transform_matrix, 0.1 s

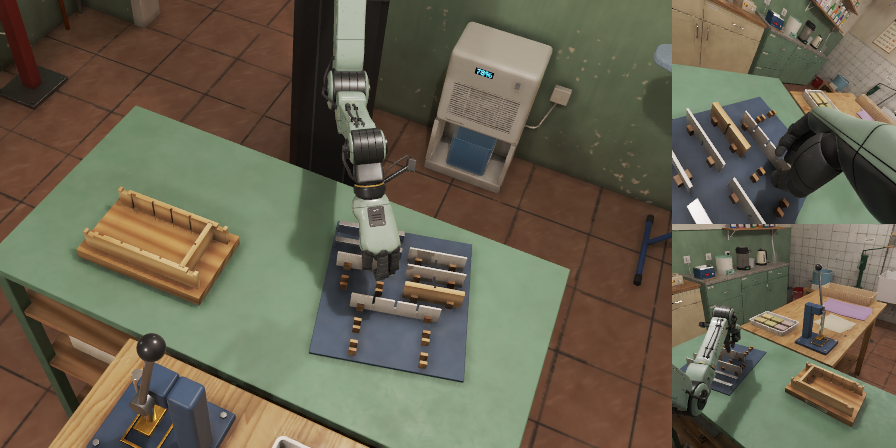R 698 102 118, -1 3 -100, 98 21 -1, 22, tips 19 35 149, 30 76 150, 8 76 150, -13 49 79. Base. Camera 1602 -65 1333, -64 4 -77, -2 100 7
matrix: -0.213 0.977 -0.014 0.698 0.976 0.213 0.035 0.102 0.037 -0.007 -0.999 0.118; gripper: 0.022; thumb: 0.019 0.035 0.149; index: 0.030 0.076 0.150; middle: 0.008 0.076 0.150; ring: -0.013 0.049 0.079
base: 0.000 0.000 0.000

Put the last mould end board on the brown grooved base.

matrix: -0.084 0.996 -0.004 0.706 0.994 0.084 0.072 0.155 0.072 0.002 -0.997 0.114; index: 0.030 0.077 0.150; middle: 0.008 0.077 0.150
